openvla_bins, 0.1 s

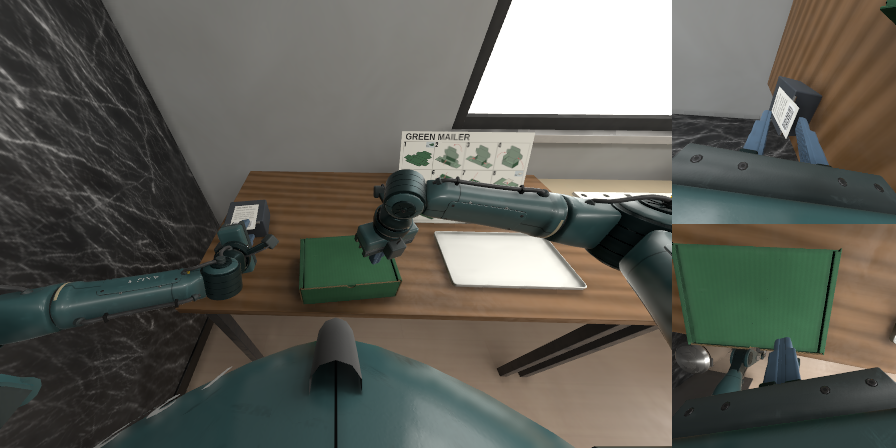R 90 78 519, -9 60 80, 93 -24 28, 0. L -236 17 596, -15 -39 91, 13 90 41, 34. Base. Head 0 45. Camera 564, 0 -71 -71

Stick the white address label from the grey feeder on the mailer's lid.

143 116 142 121 125 118 8 120 126 130 136 127 133 79 128 128 128 128 128
